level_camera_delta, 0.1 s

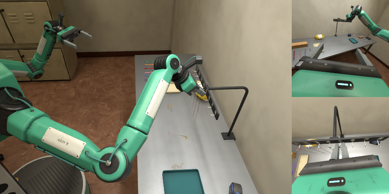R 226 535 637, 73 68 11, 16 0 -99, 9. L -337 509 1018, 86 17 -48, -49 1 -87, 110. Camera 865, 0 66 75, 100 0 0

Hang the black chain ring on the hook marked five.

R500500500500500500499 L500500500500500500500
